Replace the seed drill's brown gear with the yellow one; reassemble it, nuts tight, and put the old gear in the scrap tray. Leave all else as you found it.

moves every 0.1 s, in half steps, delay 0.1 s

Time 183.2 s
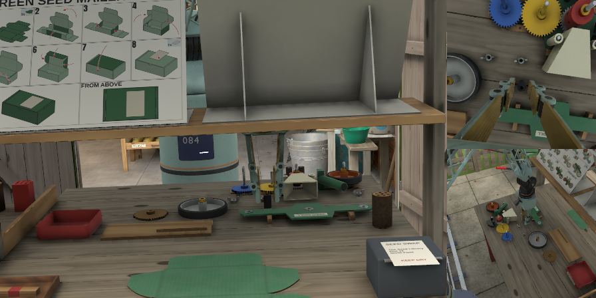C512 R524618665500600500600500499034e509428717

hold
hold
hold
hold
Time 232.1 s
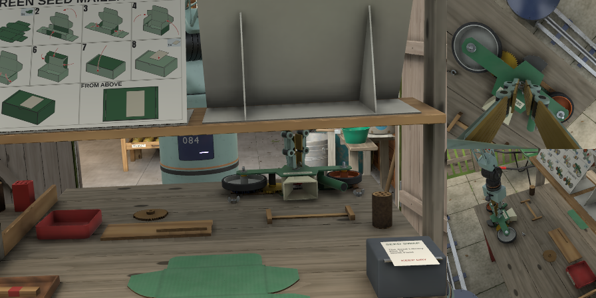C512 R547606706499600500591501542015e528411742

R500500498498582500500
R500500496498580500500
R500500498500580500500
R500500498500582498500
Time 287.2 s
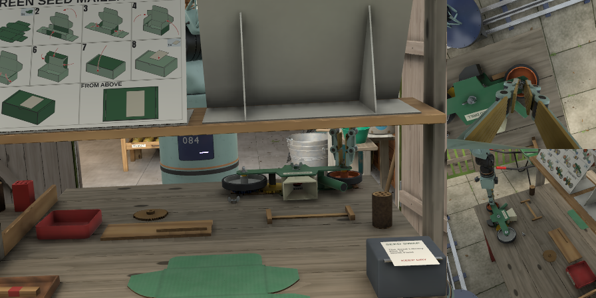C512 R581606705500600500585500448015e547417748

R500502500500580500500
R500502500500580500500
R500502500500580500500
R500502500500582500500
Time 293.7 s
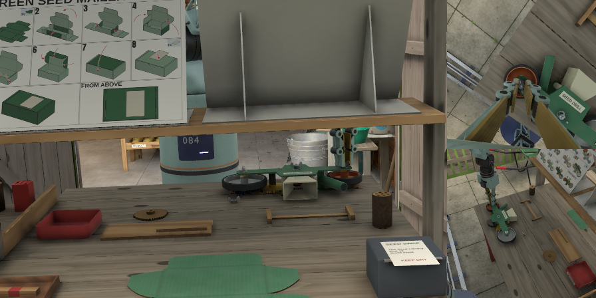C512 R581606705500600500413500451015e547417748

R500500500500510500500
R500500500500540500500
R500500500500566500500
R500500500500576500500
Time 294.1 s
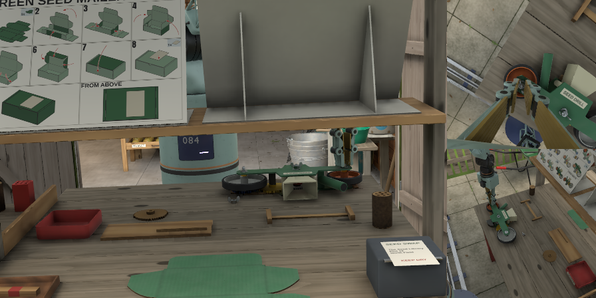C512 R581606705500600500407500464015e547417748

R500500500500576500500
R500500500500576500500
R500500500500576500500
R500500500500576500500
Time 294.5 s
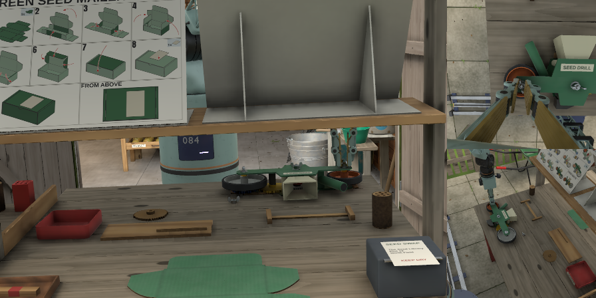C512 R581606705500600500402500522015e547417748

R500500500500576500500
R500500500500576500500
R500500500500576500500
R500500500500578500500
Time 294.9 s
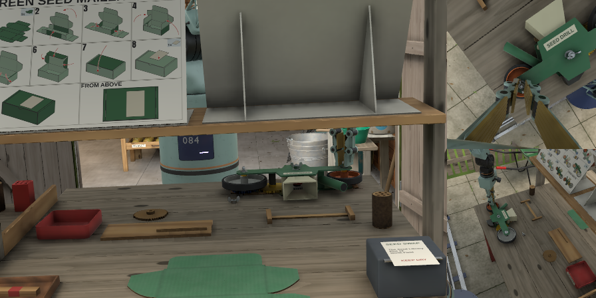C512 R581606705500600500431500572015e547417748

R500500500500578500500
R500500500500576500500
R500500500500576500500
R500500500500576500500
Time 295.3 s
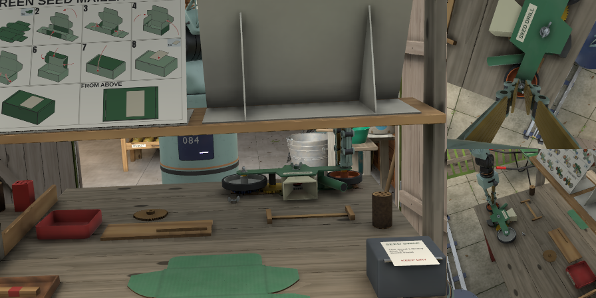C512 R581606705500600500483500599015e547417748

R500500500500574500500
R500500500500572500500
R500500500500562500500
R500500500500540500500
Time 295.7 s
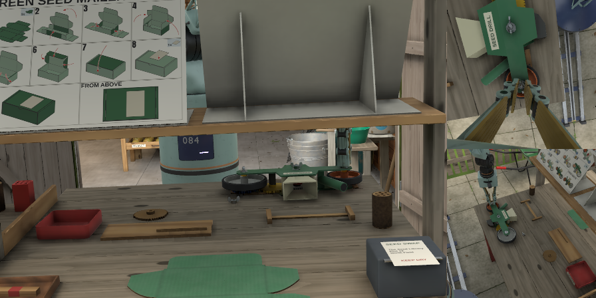C512 R582606705500600500539501592015e547417748

R498500500500522500500
R498500502
hold
hold
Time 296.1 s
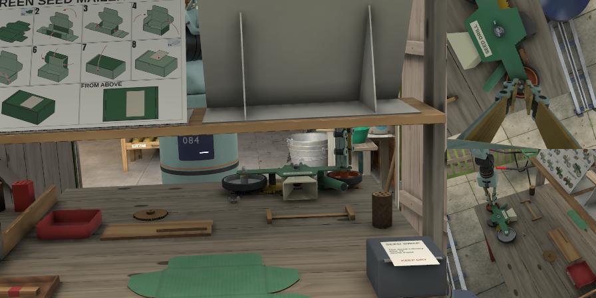C512 R582606705500600499552501585016e547417748

R498500502502510500516
hold
hold
hold
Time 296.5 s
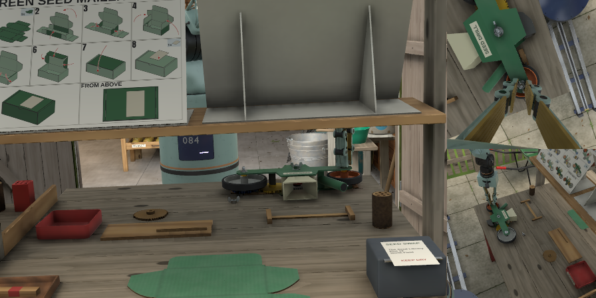C512 R581606705499600500554500584031e547417748

R500494500
R500478500
R496466500
R484470495500496500500
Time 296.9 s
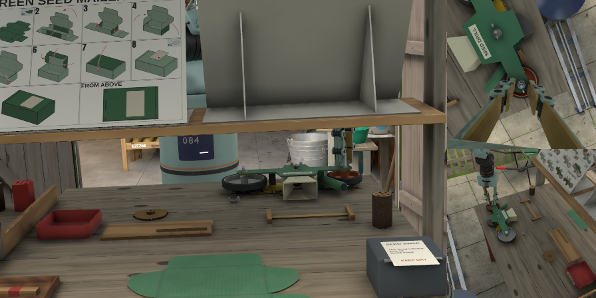C512 R581604705500600500556500583032e546416749

R467480487500492500500
R441490481500488500500
R422494473500484500500
R408496468500482500500
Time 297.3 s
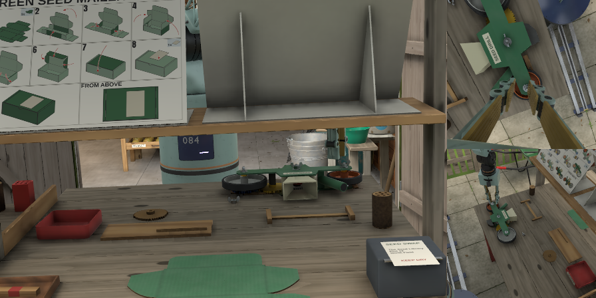C512 R574599703500600500551500586032e540412749

R404498469500482500500
R402500469500482502500
R402502469500480502500
R404500467500480502500
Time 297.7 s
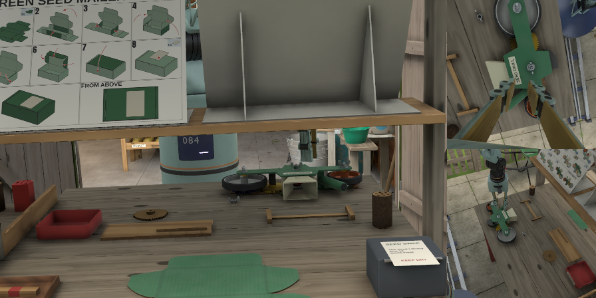C512 R553599696501600500538500592032e526409743

R404500467500482504500
R404500467500482504500
R404500467500480504500
R402500469498480504500
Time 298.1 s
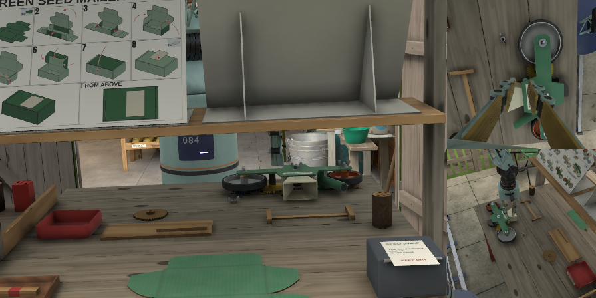C512 R532599689502600501524499597032e512408737

R406506470498480504500
R412518470500482504500
R424532473500482504500
R443550481498484504500
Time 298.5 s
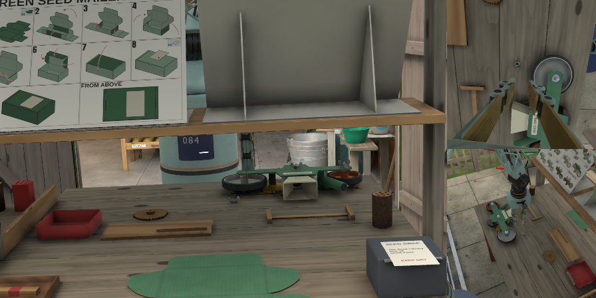C512 R511600682502600501509499600032e498410731

R463558489498488504500
R482552494498492504500
R494540497498494502500
R500522500
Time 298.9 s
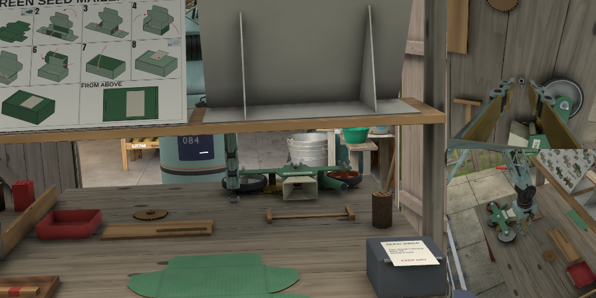C512 R502612679501600501499499600032e493418722

R500508500
R500500502500500502500
hold
hold
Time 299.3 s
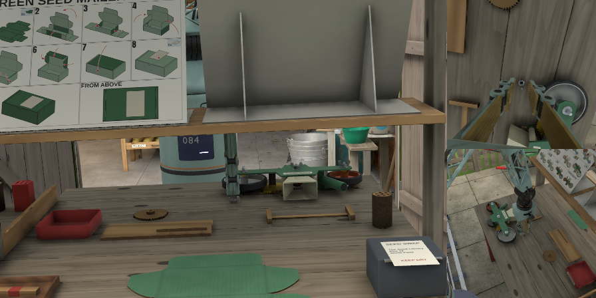C512 R502614679500600500498500600032e494420720

hold
R502516500500498500500
R502530500
R502534500500498500500
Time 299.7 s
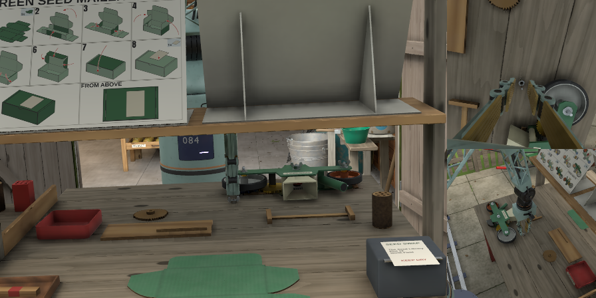C512 R502616679500600500497500600032e494421720

R500528500
R500516500
hold
hold
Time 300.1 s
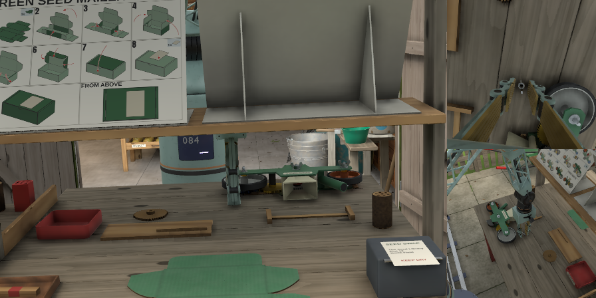C512 R502622679500600501496499600032e495425716

hold
R500500500500500500467
hold
hold
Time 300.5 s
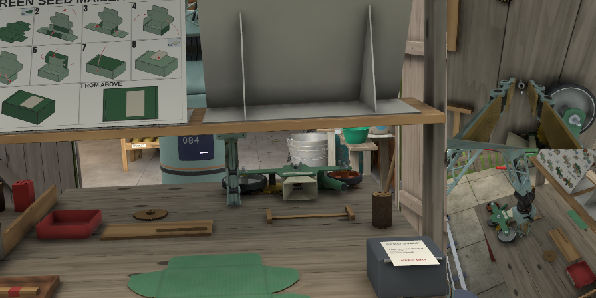C512 R502622679500600500496500600032e495425716

hold
hold
hold
R500496500
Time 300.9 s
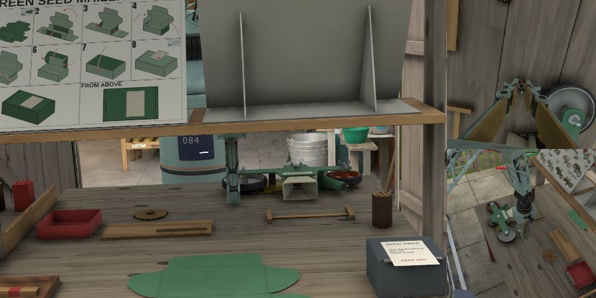C512 R502622679500600500496500600015e495425716

R500480500
R500460502
R501440508500502500500
R505428514500504500500
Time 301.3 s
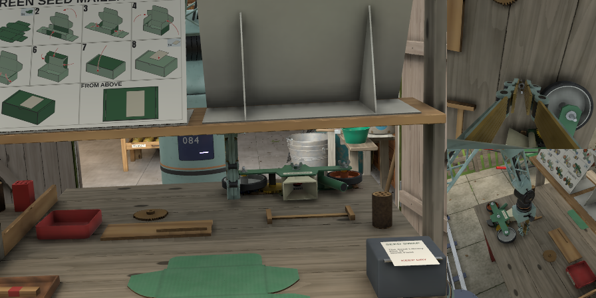C512 R502617679500600500496500600014e495422719

R508428527502508500500
R512438541502510500500
R517456558502514500500
R522474570502520500500
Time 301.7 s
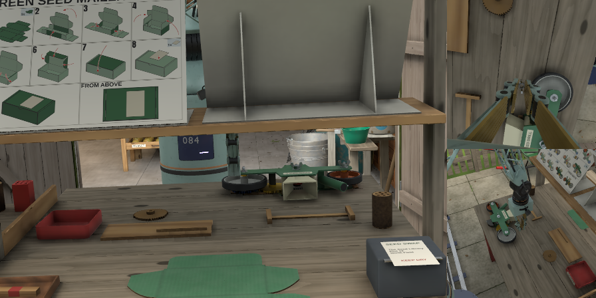C512 R504602685500600499502501600014e494409731

R523494576502522500500
R523504578504522500500
R517508562504518498500
R509512537504510498500
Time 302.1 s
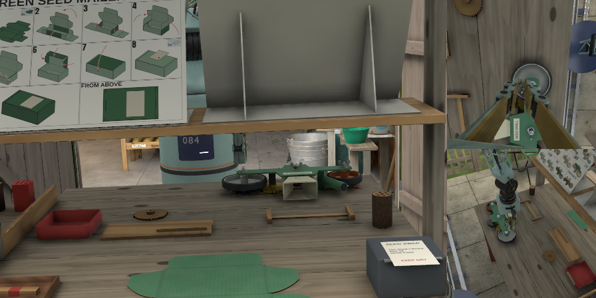C512 R509599701499600498518502598014e499403739

R505512516
R501506506502502500500
R500502502
hold
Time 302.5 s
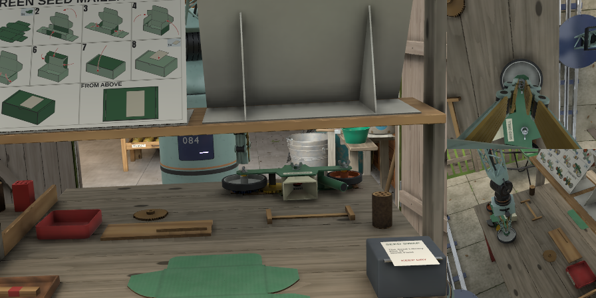C512 R510601707500600500523500597014e501403739

hold
hold
R500508500
R500516500
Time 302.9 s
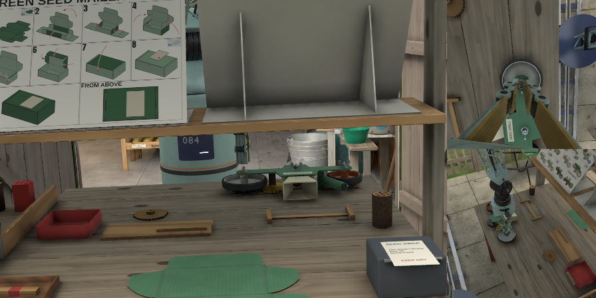C512 R510601707500600500523501597014e501403739

R500520498
R500516498500506500500
R500510500500534500500
R500504500500564500500
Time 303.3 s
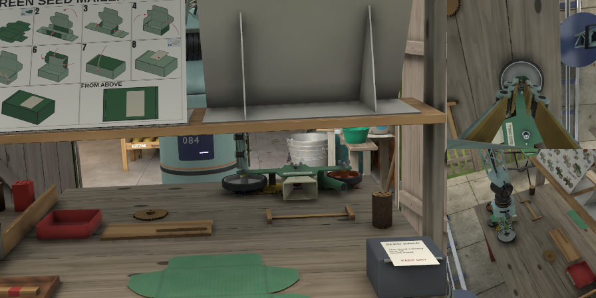C512 R510605707500600500528500596015e502406736

R500502500500578500500
R500502500500580500500
R500502500500580500500
R500502500500580498500
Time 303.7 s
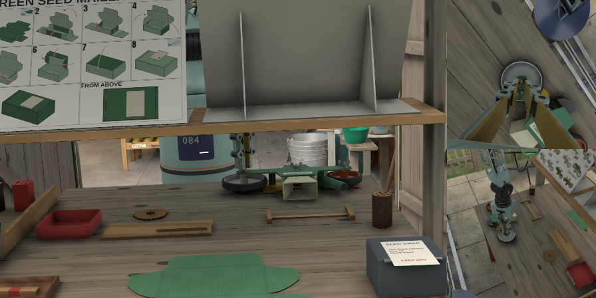C512 R510605707500600500577500564014e502406736

R500502500500580500500
R500502500500580500500
R500502500500580500500
R500502500500580500500
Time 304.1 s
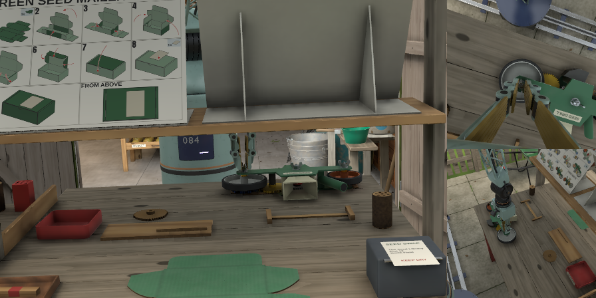C512 R510605707500600500600500500014e502406736

R500502500500580500500
R500502500500580498500
R500502500500580500500
R500500500500580502500
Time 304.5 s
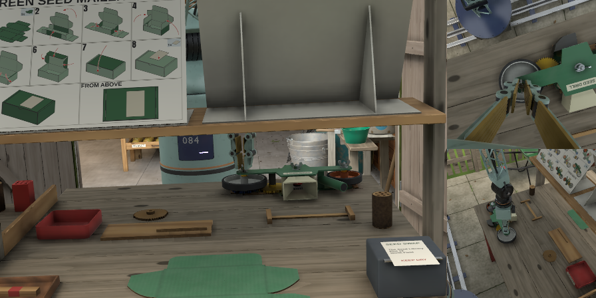C512 R510605707501600500586500449014e501407735

R500500500500580500500
R500500500500580498500
R500500500500580500500
R500500500498578502500
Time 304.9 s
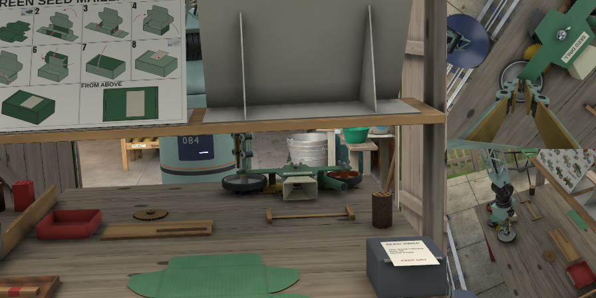C512 R510605707500600500533500406014e502407735

R500500500498578500500
R500500500500580498500
R500500500500580498500
R500500500500578500500
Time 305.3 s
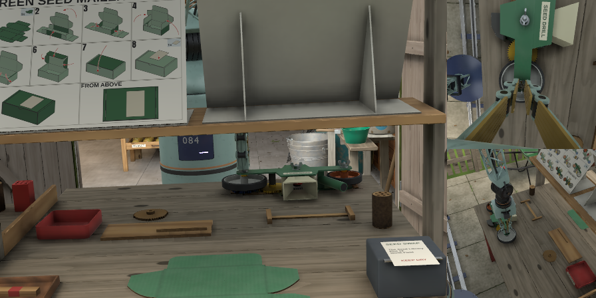C512 R510605707500600500473500404014e501406735

R500500500500578500500
R500500500500580500500
R500500500500580500500
R500500500500572500500
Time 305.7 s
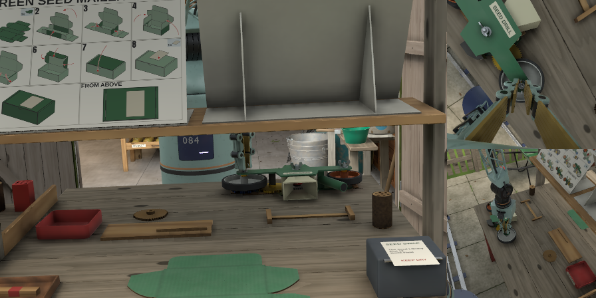C512 R510605707500600500428500431014e502406736

R500500500500544500500
R500500500500516500500
hold
hold
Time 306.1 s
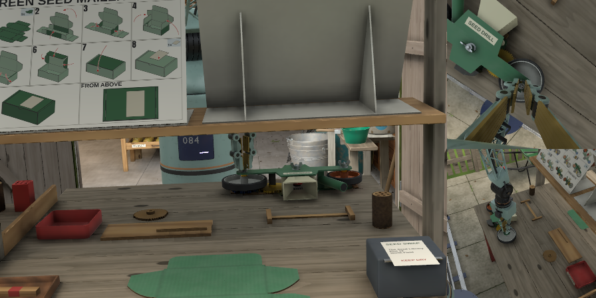C512 R510605707501600500411501454014e501407735

R500500500500494502526
R500500500500486502500
R500500500500474500500
R500500500500462500500
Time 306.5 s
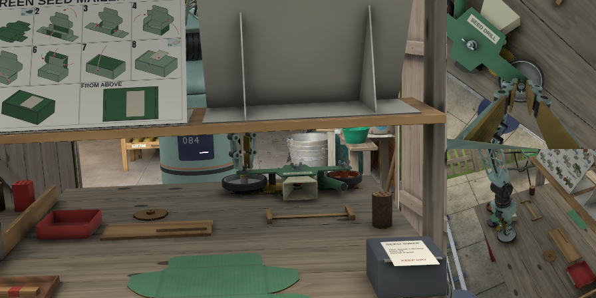C512 R510605707500600500415500447028e502407736

R500500500500444500500
R502500500500428500500
R500500500500422500500
R500500500500422500500
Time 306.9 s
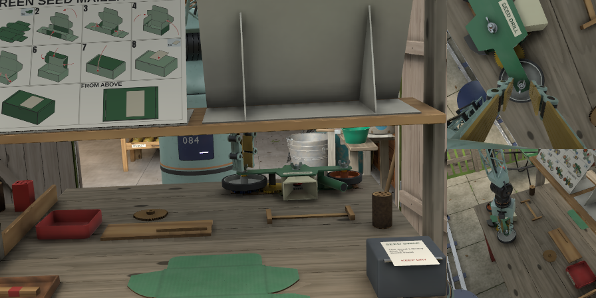C512 R510605707500600500448500414041e502406736

R500500500500422500500
R500500500500424500500
R500500500500424500500
R500500500502422500500
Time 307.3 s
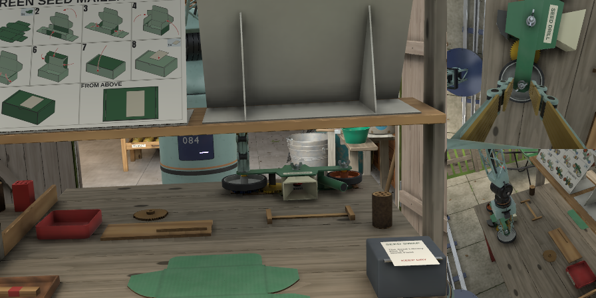C512 R510605707500600500505500400041e502406736

R500500500502422500500
R500500500500422500500
R500500500500422500500
R500500500500424500500
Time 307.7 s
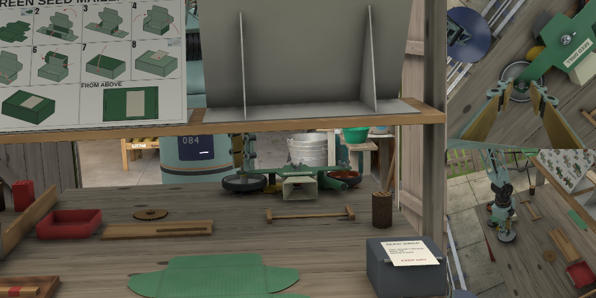C512 R510605707500600500567500426041e502407736

R500500500500422500500
R500500500500422500500
R500500500500422500500
R500500500500422500500
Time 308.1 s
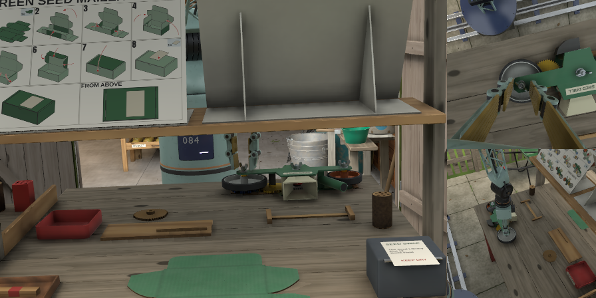C512 R510605707500600500595500470041e502407736

R500500500500422500500
R500500500500424500500
R500500500500424500500
R498500500500422500500
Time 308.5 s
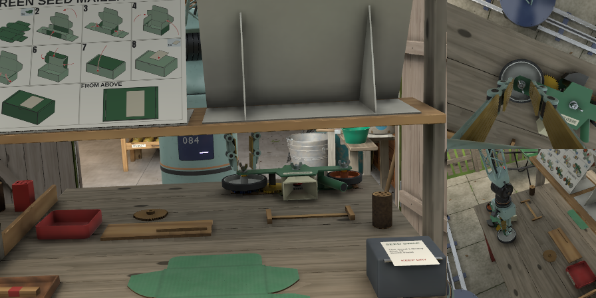C512 R510605707500600500596500530041e502407736

R500500500500422500500
R500500500500422500500
R500500500500422500500
R500500500500422500500
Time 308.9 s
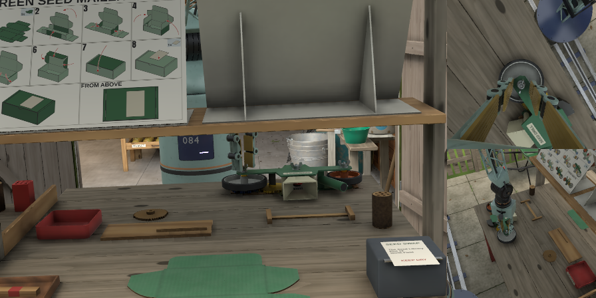C512 R510605707500600500561500579041e502406736

R500500500500424500500
R500500500500424500500
R500500500500422500500
R500500500500422500500
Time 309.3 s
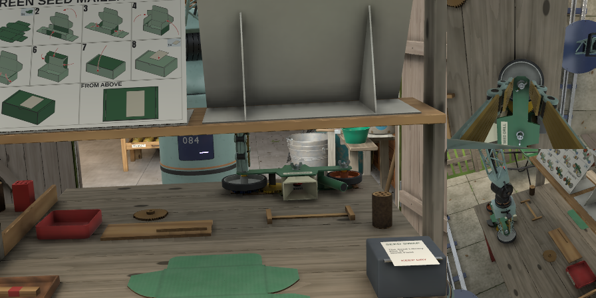C512 R510605707500600500506500600041e502407735

R500500500500422500500
R500500500500422500500
R500500500500422500500
R500500500500424500500
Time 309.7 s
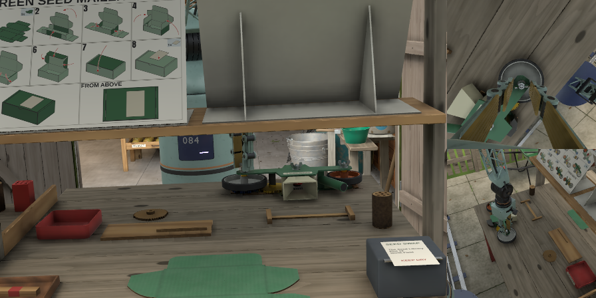C512 R510605707500600500442500581041e502407736

R500500500500424500500
R500500500500422500500
R500500500500422500500
R500500500500422500500
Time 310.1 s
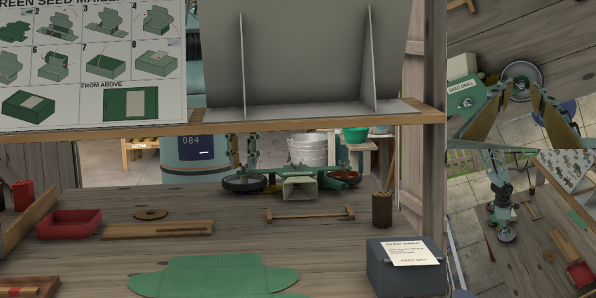C512 R510605707500600500406500534041e502407736

R500500500500422500500
R500500500500432500500
R500500500500462500500
hold
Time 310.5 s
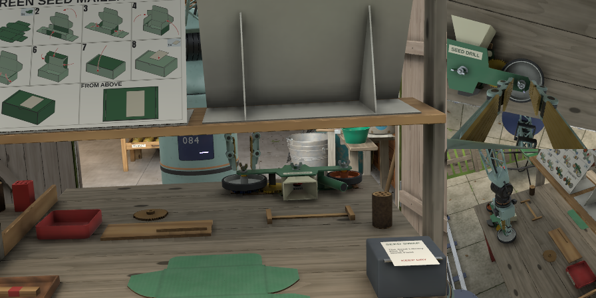C512 R510605707500600500401500487041e502407736

hold
hold
R500500500500500500460
hold
hold
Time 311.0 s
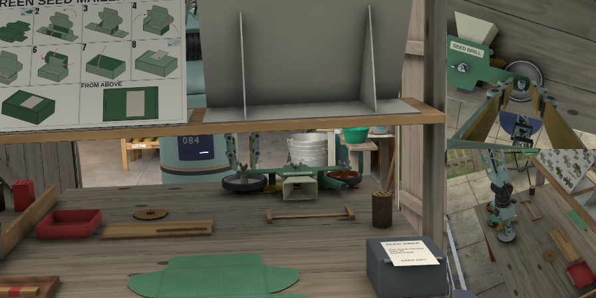C512 R510605707500600500401500487037e502406736

hold
hold
hold
R500500500500512500500
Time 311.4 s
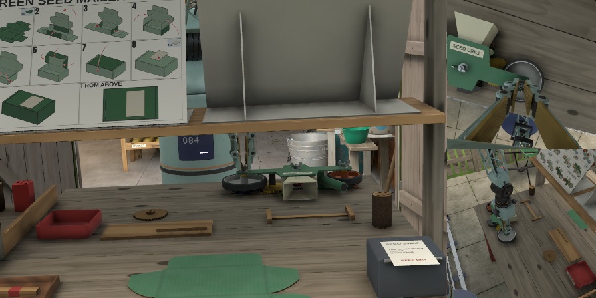C512 R510605707500600500401500487015e502406736

R500500500500542500500
R500500500500570500500
R500500500500580500500
R500500500500580500500
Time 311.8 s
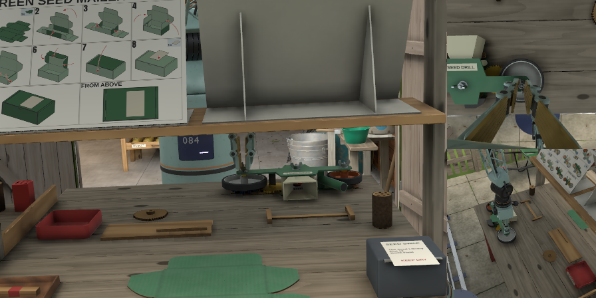C512 R510605707500600500403500525015e502406736

R500500500500578500500
R500500500500580500500
R500500500500580500500
R500500500500580500500
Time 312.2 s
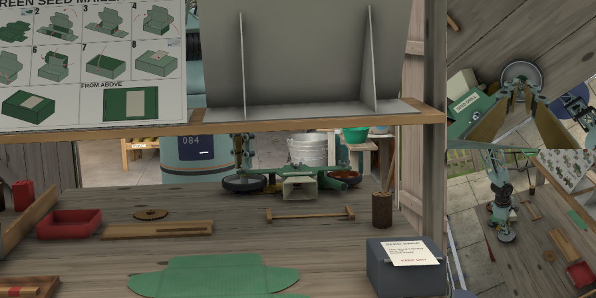C512 R510605707500600500436500576015e502407736

R500500500500582500500
R500500500500580500500
R500500500500580500500
R500500500500580500500
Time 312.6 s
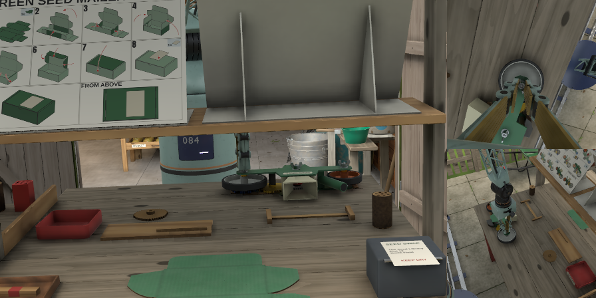C512 R510605707500600500492500600015e502407735

R500500500500580500500
R500500500500582500500
R500500500500582500500
R500500500500580500500
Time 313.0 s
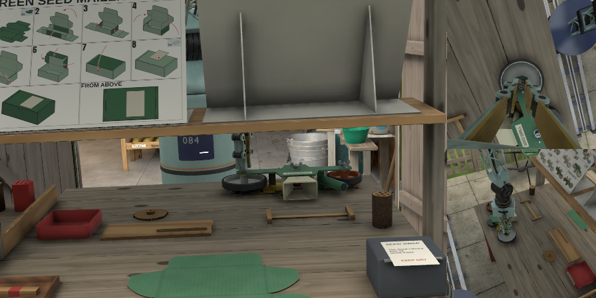C512 R510605707500600500552500585015e502407735

R500500500500580500500
R500500500500580502500
R500500500500580500500
R500500500500580498500
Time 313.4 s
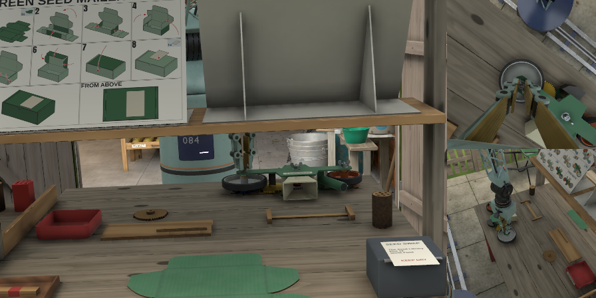C512 R510605707500600500592500539015e502407735

R500500500498580500500
R500500500500580500500
R500500500500582500500
R500500500500582500500
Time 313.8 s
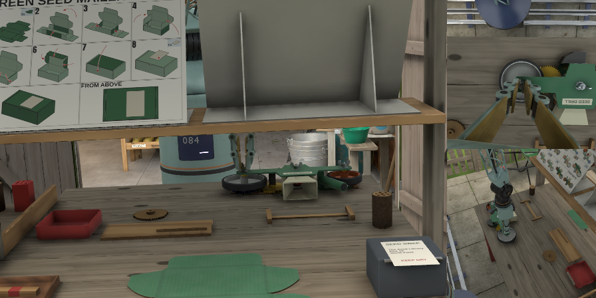C512 R510605707500600500598500478015e502407735

R500500500498580500500
R500500500500580500500
R500500500500580500500
R500500500500580498500
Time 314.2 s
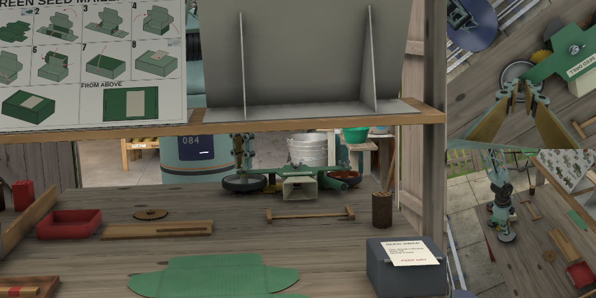C512 R510605707499600500566500425015e502407736

R500500500500580498500
R500500500500582500500
R500500500500580502500
R500500500500580500500
